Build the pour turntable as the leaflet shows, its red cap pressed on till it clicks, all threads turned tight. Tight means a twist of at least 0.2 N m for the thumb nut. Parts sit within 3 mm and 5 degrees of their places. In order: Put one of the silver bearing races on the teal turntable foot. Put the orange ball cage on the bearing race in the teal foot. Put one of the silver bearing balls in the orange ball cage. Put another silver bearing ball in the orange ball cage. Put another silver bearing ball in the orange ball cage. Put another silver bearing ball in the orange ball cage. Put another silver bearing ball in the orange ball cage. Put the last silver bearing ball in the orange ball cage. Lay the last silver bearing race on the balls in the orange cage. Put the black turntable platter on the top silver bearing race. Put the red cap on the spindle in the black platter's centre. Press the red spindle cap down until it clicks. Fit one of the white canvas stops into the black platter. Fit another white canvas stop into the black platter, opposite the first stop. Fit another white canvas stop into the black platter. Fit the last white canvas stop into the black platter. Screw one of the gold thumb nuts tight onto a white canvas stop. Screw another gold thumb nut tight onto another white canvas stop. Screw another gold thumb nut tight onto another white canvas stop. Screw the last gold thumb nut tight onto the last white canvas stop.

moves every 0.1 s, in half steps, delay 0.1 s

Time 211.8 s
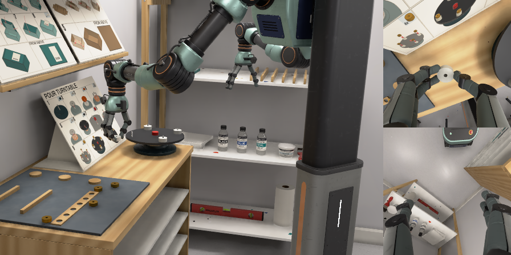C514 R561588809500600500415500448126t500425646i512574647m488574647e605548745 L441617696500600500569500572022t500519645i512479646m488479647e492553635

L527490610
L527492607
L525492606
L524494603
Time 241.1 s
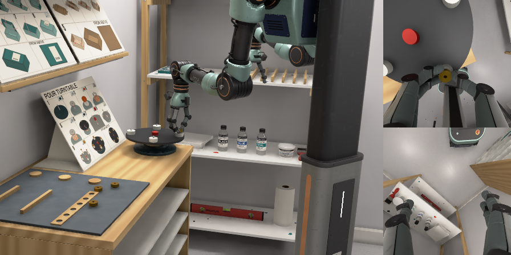C514 R574588835500600500418500443126t500425646i512574647m488574647e617549770 L493622747498600501569500572014t500515645i512486646m488482645e539565680

hold
hold
hold
L479500539
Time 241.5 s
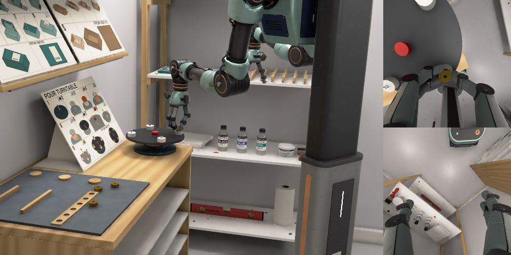C514 R574588834500600500418500443126t500425646i512574647m488574647e617549770 L493622749498600502569500572014t500515645i512486646m488481645e538565681

L448500579
L419498584
L403500561
L389498529
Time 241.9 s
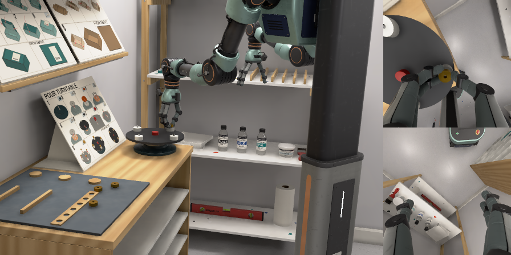C514 R574588835500600500418500443126t500425646i512574647m488574647e617549770 L479623764499600501569500572014t500515645i512486646m488481645e522554697

L383496500
L390496466
L396498440
L419500414
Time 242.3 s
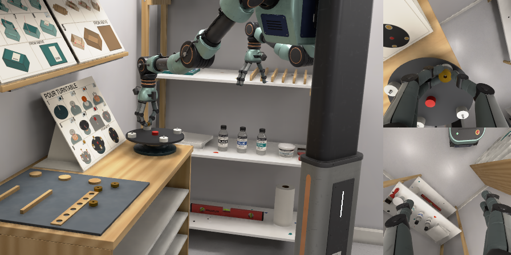C514 R574588834500600500418500443126t500425646i512574647m488574647e617549770 L456622760499600502569500572014t500515645i512486646m488482645e506544699

L439498396
L473500386
L500500383
L530500387
